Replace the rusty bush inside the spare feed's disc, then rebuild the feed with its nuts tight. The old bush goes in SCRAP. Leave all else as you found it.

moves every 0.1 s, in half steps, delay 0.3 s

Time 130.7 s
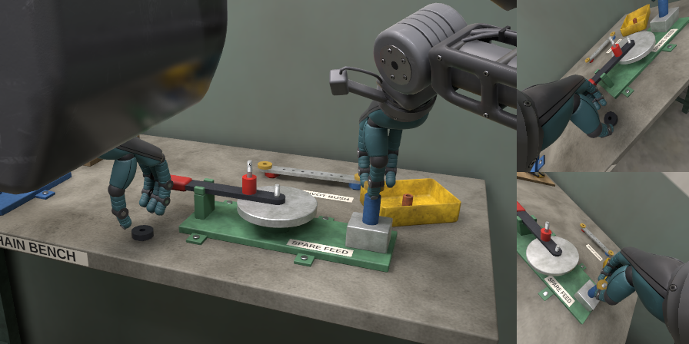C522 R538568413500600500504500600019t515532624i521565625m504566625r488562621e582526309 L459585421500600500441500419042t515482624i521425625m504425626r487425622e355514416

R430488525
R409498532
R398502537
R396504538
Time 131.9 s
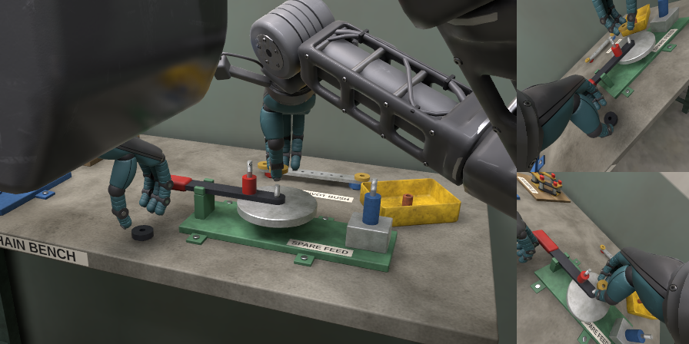C522 R506570425500600500504500600019t514531624i522564625m504567625r488562621e564541333 L459584421500600500441500419042t515482624i521425625m504425626r487425622e355514416

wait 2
R500502500
R498506501
R498510499
R498510499t500509498m501495499r500499500
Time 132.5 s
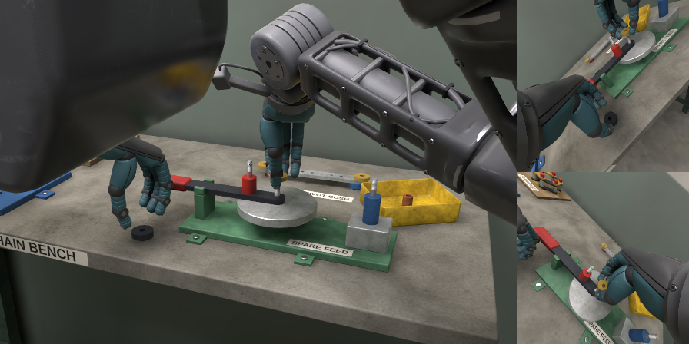C522 R506571424500600500504500600019t514531624i522564625m504567625r488562621e564542332 L459585421500600500441500419042t515482624i521425625m504425626r487425622e355514416

R498508499
R500506500
R500506500
R500508500
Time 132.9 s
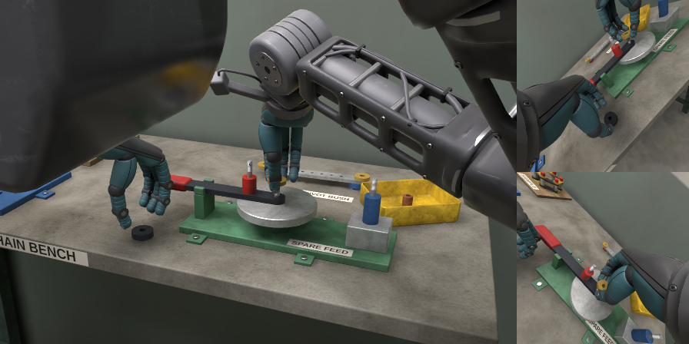C522 R506573424500600500504500600019t514531624i522564625m504567625r488562621e564542332 L459585421500600500441500419042t515482624i521425625m504425626r487425622e355514416

R500508500
Rt501510497i499495499
R500502500
hold
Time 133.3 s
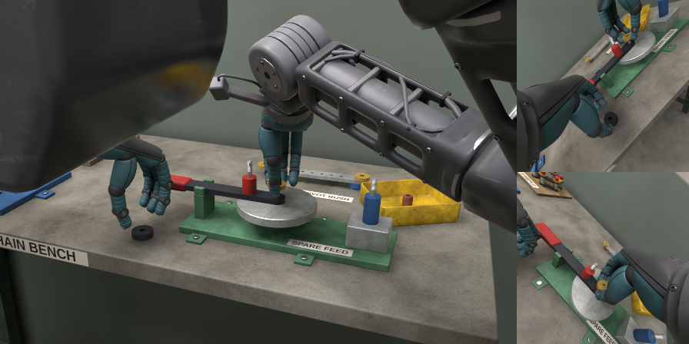C522 R506575424500600500504500600019t514531624i522564625m504567625r488561621e563543331 L459585421500600500441500419042t515482624i521425625m504425626r487425622e355514416

hold
hold
R500510500
R500520500t500507498i500496499m500496499
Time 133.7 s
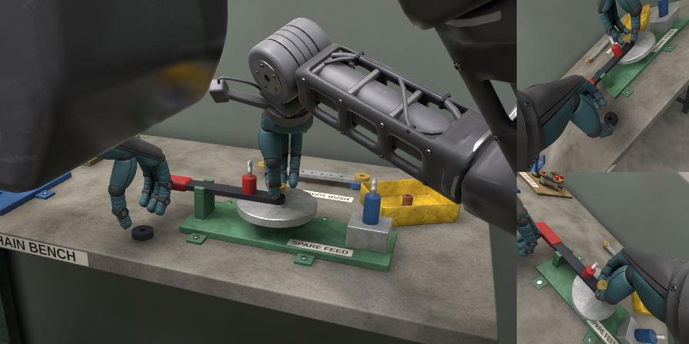C522 R506575424500600500504500600018t515532624i521564625m504567625r488561621e563543331 L459585421500600500441500419042t515482624i521425625m504425626r487425622e355514416

R500518500t500502500i500499500m500499500
Rt500499500i500502500m500501500r500501500
Rt500498500i500505501m500504500r500504500
Rt500496500i500507501m500506500r500506500
Rt500490500i500512501m500506500r500511500
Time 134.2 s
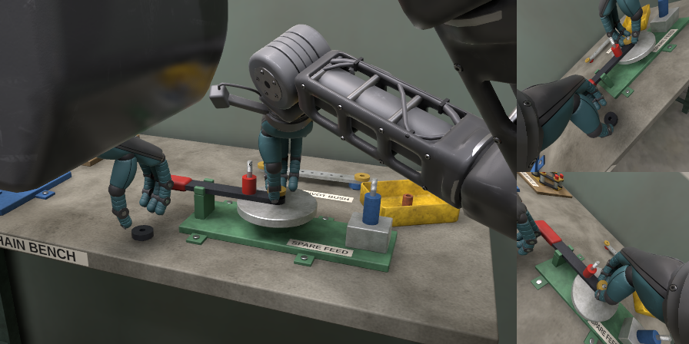C522 R506577425500600501504499600019t515531624i521563625m504566626r488561621e563543331 L459584421500600500441500419042t515482624i521425625m504425626r487425622e355514416

Ri500514501r500509500
Rt501495500i500515502m500501500r500506500
Ri500505501
Ri500497500
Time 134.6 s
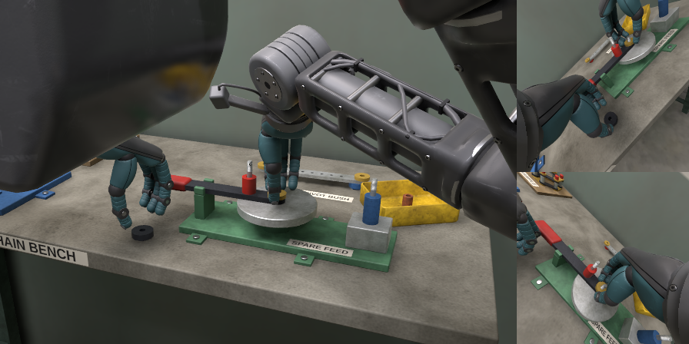C522 R506577425500600501504499600028t514525624i521565624m504572626r488568621e563543330 L459585421500600500441500419042t515482624i521425625m504425626r487425622e355514416

hold
Ri500497500
hold
Ri500499500
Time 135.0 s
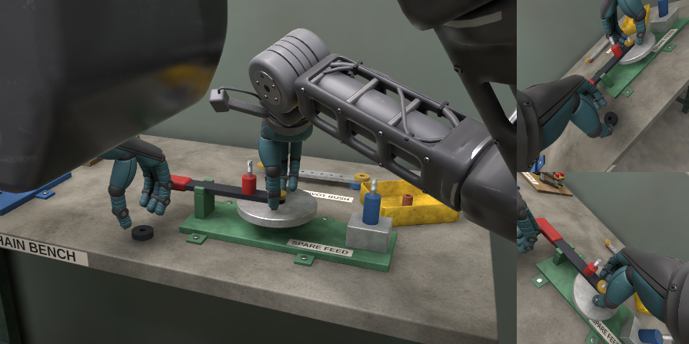C522 R506578424500600500504500600039t515520624i521577626m504573626r488573621e563543330 L459585421500600500441500419042t515482624i521425625m504425626r487425622e355514416

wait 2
R500478500 L499514498
R500454500 L501528496
R500428500 L501534496
R501418502t500501500i500499500m500499500r500499500 L501530498t500494500i500506500m500507500r500507500
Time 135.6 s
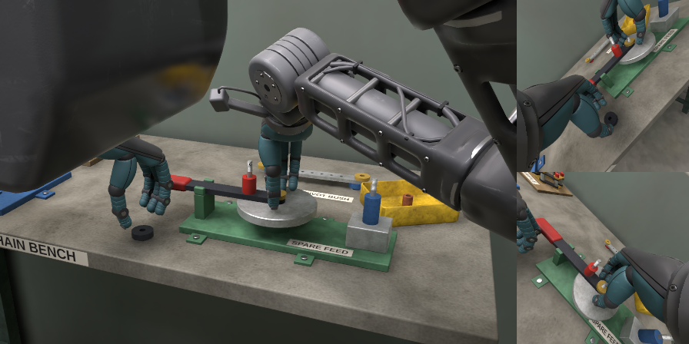C522 R506578424500600500504500600038t515520624i521573626m504573626r488573621e563543330 L459585421500600500441500419042t515482624i521425625m504425626r487425622e355514416

R506430513t500506499i500496499m500498499 L498518501t500488500i500512500m500513500r500513500
R511456528501502502500t500501500i500499500m500499500 Lt500488500i500512500m500512499
R520494552501506502500e498492528 Lt500491500i500505500m500506499
R528522571501508504500 Lt500498499m500502499r500505500
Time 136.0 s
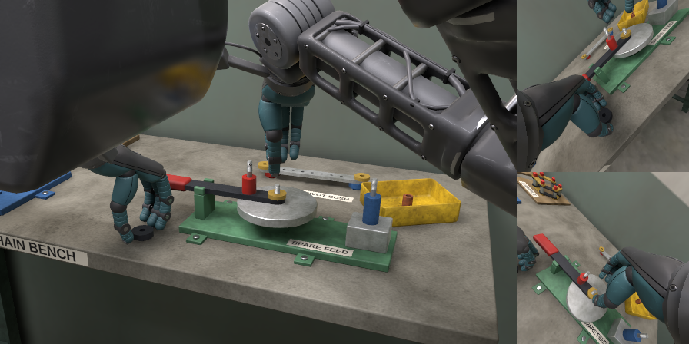C522 R506564425500600500504500600037t515521624i521573626m504573625r488573621e564541334 L459591421500600500441500419035t515479624i521428625m504429626r487428622e356516415

R532536586503508503500 L500502500t501491497i499504498m501504498
R535540590504508505500 Lt501485495i499508497m501506497
R534542592504508505500 Lt501483495i499509497
R537542593504508505500 Li500509498m500507498
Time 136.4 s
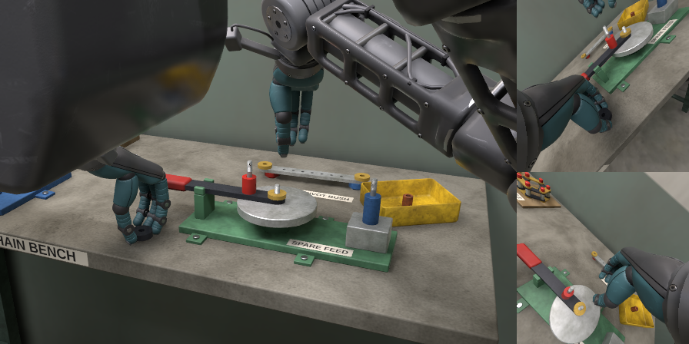C522 R510563436498600501508499600035t515522624i521572626m504572625r488573621e563540340 L459591421500600500441500419025t515474625i521434626m504434626r487439622e356517415

R535542594505508503500
R536542592505510503500
R533542588504510505500
R531540581504508505500
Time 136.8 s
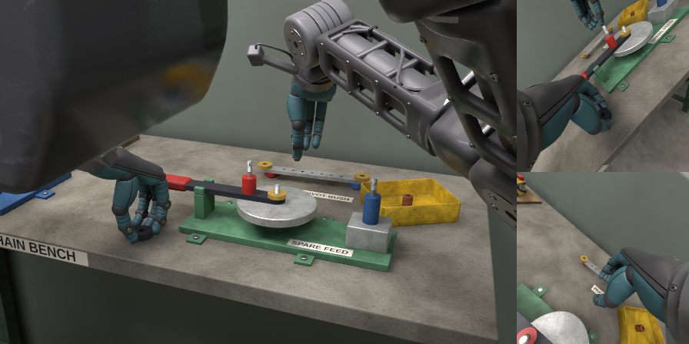C522 R516570452495600502512498599035t515522624i521572626m504572625r488573621e558539347 L459591421500600500441500419023t515472624i521435625m504434625r487441622e356517415

R521538556
R513536529e487494519
R505526509502502499500e495498506
hold
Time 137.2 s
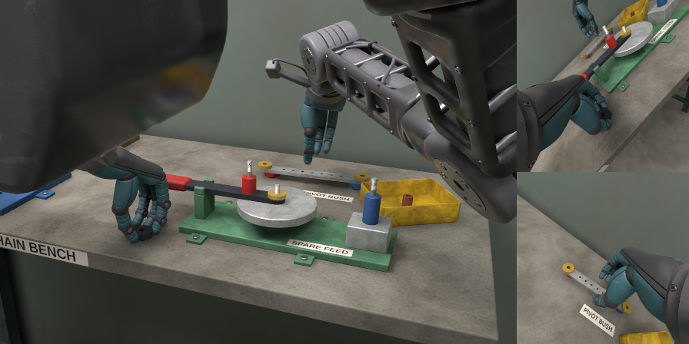C522 R523579472492600505519497598035t515522624i521572626m504572625r488573621e551538357 L459591421500600500441500419023t515472624i522435625m504434626r487441622e356517415

R498502501
hold
hold
L500476500
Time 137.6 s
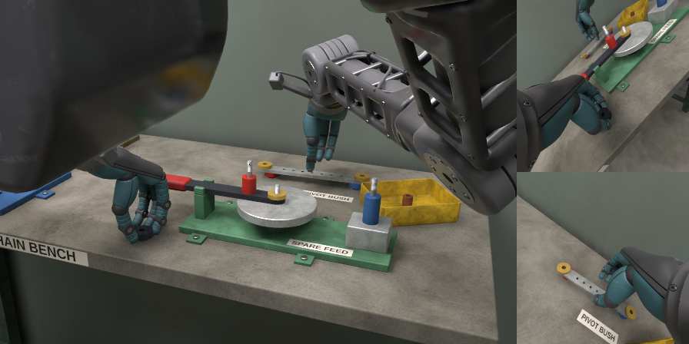C522 R524583474492600506520496598035t515522624i521572626m504572625r488573621e549537359 L459591421500600500441500419023t515472624i522435625m504434626r487441622e356517415

L500448500e495476510
L501416502e492462515
L501398504
L507394502
L517406501
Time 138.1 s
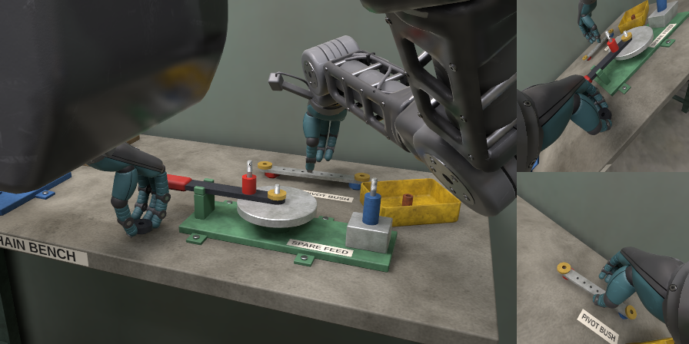C522 R524583474492600506520496598035t515522624i521572626m504572625r488573621e549537359 L459588420500600500441500419023t515472624i522435625m504434626r487441622e356515416

L545436503501492502500
L576462508501482502500e599512545
L602482511500474500500e629524547
L613486514500472500500e641526537
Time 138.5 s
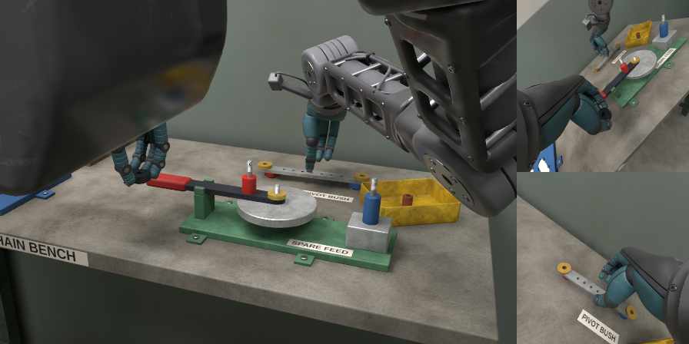C522 R524583474492599506520496598035t515522624i521572626m504572625r488573621e549537359 L460567421500600500441500419023t515472624i522435625m504434626r487441622e355508419

L615490513500472500500e644526521
L617490513502474499500e641520510
L614490511502474499500e635514499
L605496510502474499500e625508492
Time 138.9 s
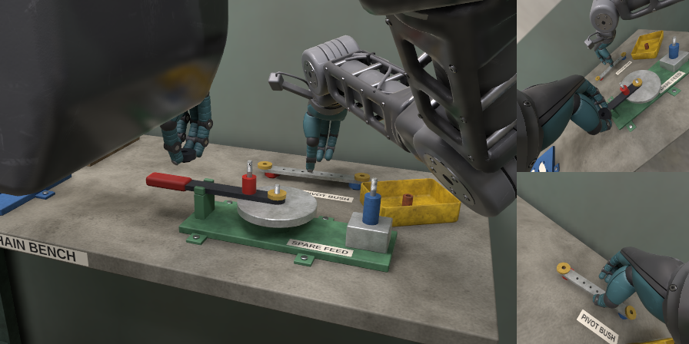C522 R524583474492600506520496598035t515522624i521572626m504572625r488573621e549537359 L478561423500600499454499411023t515472624i522435625m504434626r487441622e378511427

L580514507502480499500e590510485
L550540506502488499500
L520554502
L506552500
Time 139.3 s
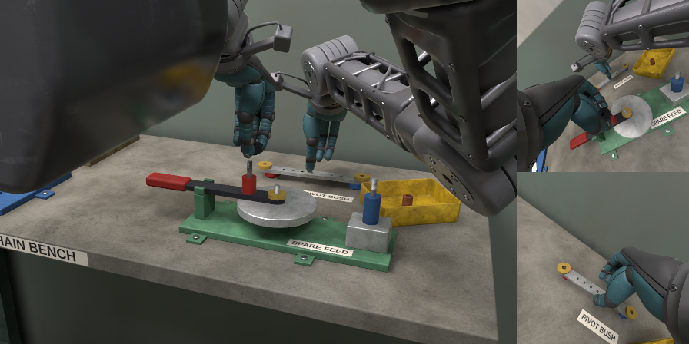C522 R524583474492600506520496598035t515522624i521572626m504572625r488573621e549537359 L498559425500600499469499405023t515472624i522435625m504434626r487441622e405514428

L500532500
hold
L499500502
hold
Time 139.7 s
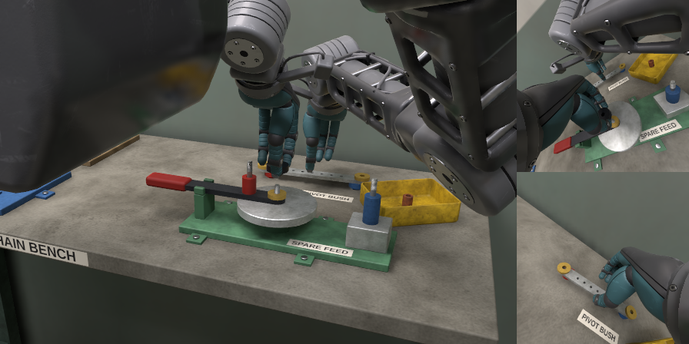C522 R524583474492600506520496598035t515522624i521572626m504572625r488573621e549537359 L507567425499600500477500403023t515472624i522435625m504434626r487441622e412518424

hold
hold
hold
L501502498
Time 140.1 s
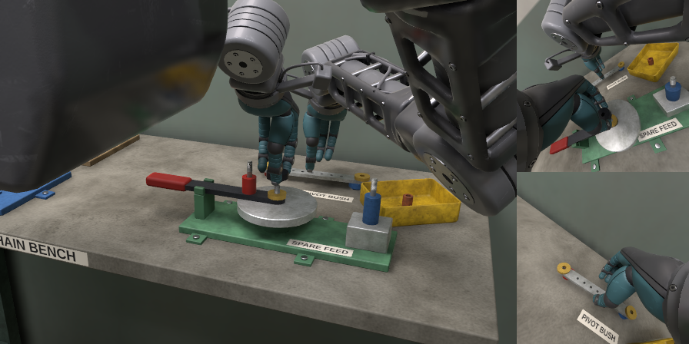C522 R524583474492599506520496598035t515522624i521572626m504572625r488573621e549537359 L507570426500600500476500403023t515472624i522435625m504434626r487441622e412519424

L500504494
Lt500485496i499510497m501508497
L499504498
L500504500
L500506500
L500506500
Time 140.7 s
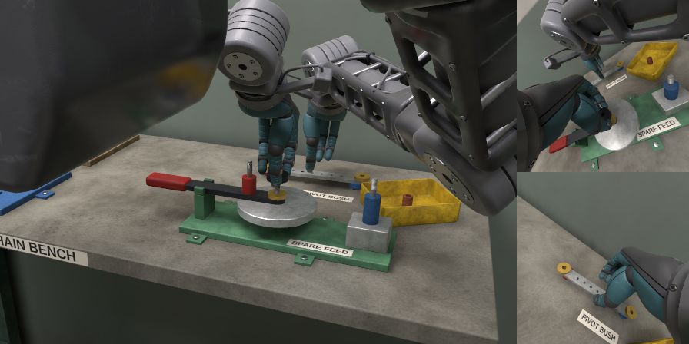C522 R524583474492600506520496598035t515522624i521572626m504572625r488573621e549537359 L507570425500600500476500403023t515472624i522435625m504434626r487441622e412519424

L500506500
L500508500
L500508500
hold
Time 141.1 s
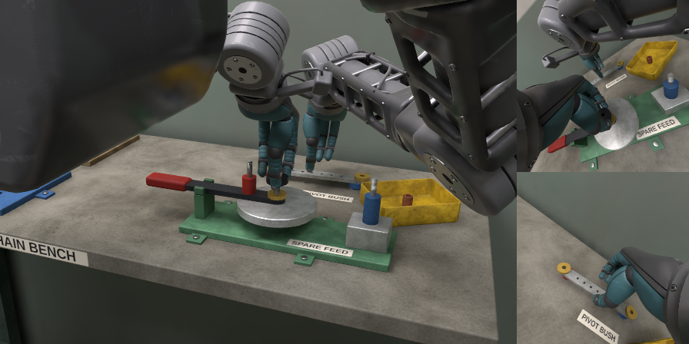C522 R524583474492600506520496598035t515522624i521572626m504572625r488573621e549537359 L507571425500600500476500403023t515473624i521435625m504434626r487441622e412520424

hold
hold
R513492496 Lt500492499i499505499m500504499
R529486491 Lt500499500i500501500m500501500
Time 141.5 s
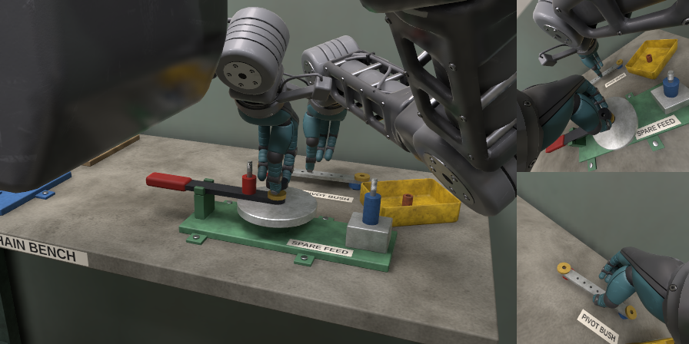C522 R524583474492599506520496598035t515522624i521572626m504572625r488573621e549537359 L507573425500600500476500403023t515473624i521435625m504434626r487441622e412521423

R557486481 Lt500502500i500498500m500498500r500498500
R572490474 L501500502t500504500i500496500m500496500r500495500
R570492475 L500504513t500507499i500491499m500491499r500486500
R553492482 L498506528t500507500i500492500r500486500
R527494492 L488506531t500503500i500495500m500496500
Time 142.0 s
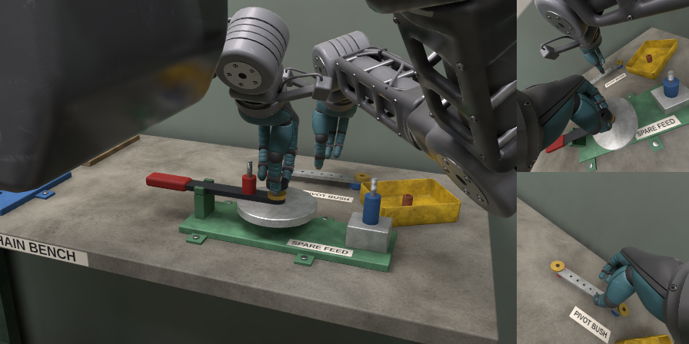C522 R528582473492599506520495598035t515522624i521572626m504572625r488573621e552536357 L507573425500600500476500403025t515474625i521434626m504434626r487441622e412520423

R510498497 L483502526e482490510
L483502528
L491500534t498492500
L504500534t499489499
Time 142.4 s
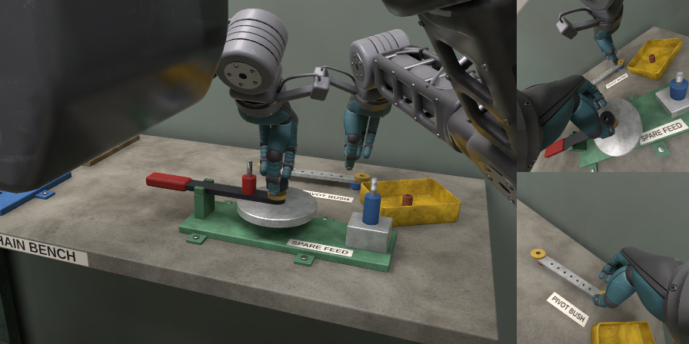C522 R541580468492599506520496598035t515522624i521572626m504572625r488573621e559536352 L507573428500600500476500403047t516487625i521425625m504425625r487426622e410520424

L517498530t502488499
L525498520t504489499
L530496510t506493500
L530498495
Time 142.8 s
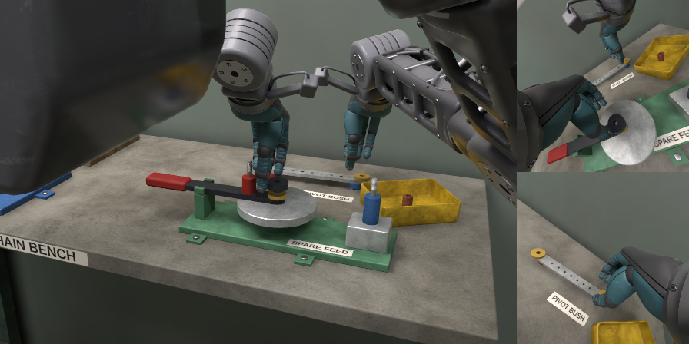C522 R541580468492599506520496598035t515522624i521572626m504572625r488573621e559536352 L504574434499600500476500403045t511486625i521425625m504425626r487425622e408519425

L524500484t504501500
L515502474t503503500
L506502471t501505501
L495502468t500508501
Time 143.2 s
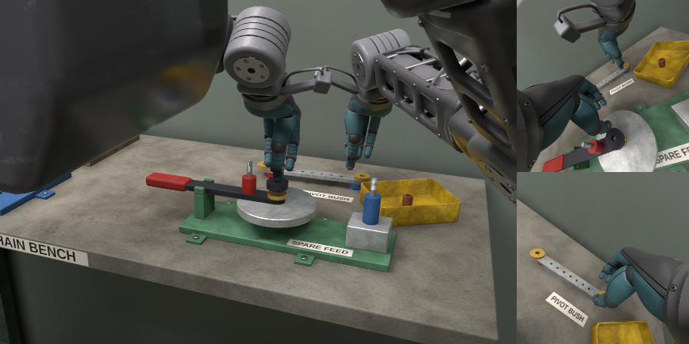C522 R541580468492599506520496598035t515522624i521572626m504572625r488573621e559536352 L509573436500600500476500403033t515474624i521425625m504425626r487425622e412518424

L484504469t498511502e492500502
L474506476t495514502
L467506487t492515502
L465506500t489513501
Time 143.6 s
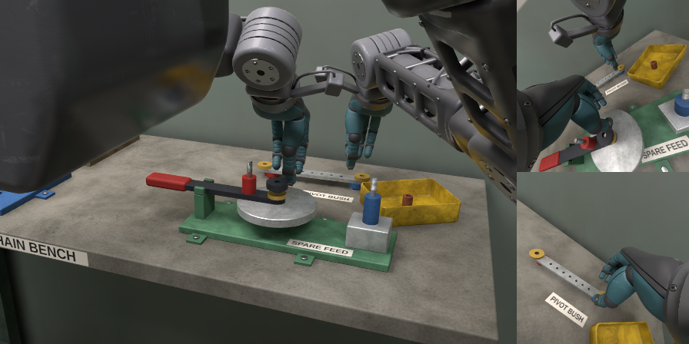C522 R541580468492599506520495598035t515522624i521572626m504572625r488573621e559536352 L512573433500600500476500403030t519471623i521425625m504425626r487425622e415519423

L467504516t487507500
L479502527t489500499
L491500532t494496499
L505500530t498494499
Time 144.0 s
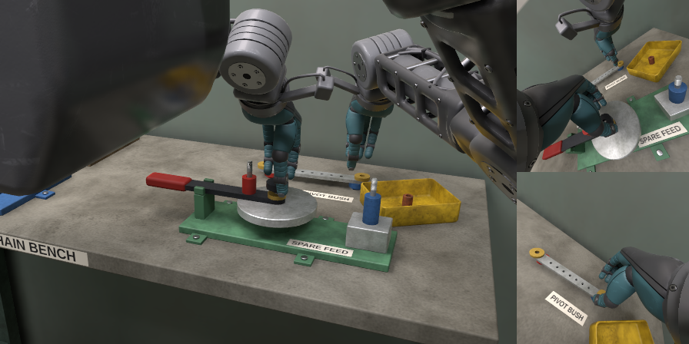C522 R541580468492600506520496598035t515522624i521572626m504572625r488573621e559536352 L508574428500600500476500403047t520487625i521425625m504425626r487425622e411520424

L514500525t501494500
L522500518t503494500
L528498508t506494500
L528500496t507496500
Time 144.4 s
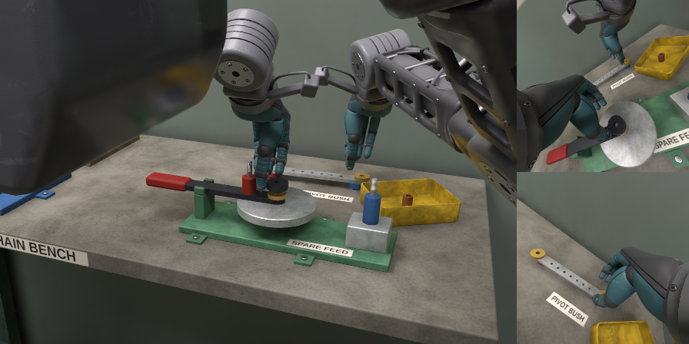C522 R541580468492599506520496598035t515522624i521572626m504572625r488573621e559536352 L505574434500600500476500403047t508487624i521425625m504425626r487425622e408519425

L526500484t509498501
L519502473t509502501
L509502466t508505502e513500496
L497504461t506508502
